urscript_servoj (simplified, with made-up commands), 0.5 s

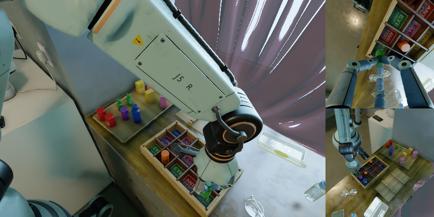R joints 41 18 110 10 43 -38, 327 -293 113, 0 0 -100, 99 -17 0, 11, tips 0 -13 146, 12 7 146, -12 7 146. Torso joints 149. Base. Camera 102 -340 573, 55 48 -68, 64 -77 -3
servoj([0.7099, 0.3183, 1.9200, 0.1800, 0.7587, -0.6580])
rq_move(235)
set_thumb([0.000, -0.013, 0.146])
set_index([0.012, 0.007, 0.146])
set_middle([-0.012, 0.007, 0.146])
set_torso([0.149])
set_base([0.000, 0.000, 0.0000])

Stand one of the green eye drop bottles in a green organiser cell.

servoj([0.7057, 0.3780, 1.9537, 0.2210, 0.6575, -0.6984])
rq_move(255)
set_thumb([0.000, -0.006, 0.143])
set_index([0.003, 0.002, 0.141])
set_middle([-0.002, 0.002, 0.141])
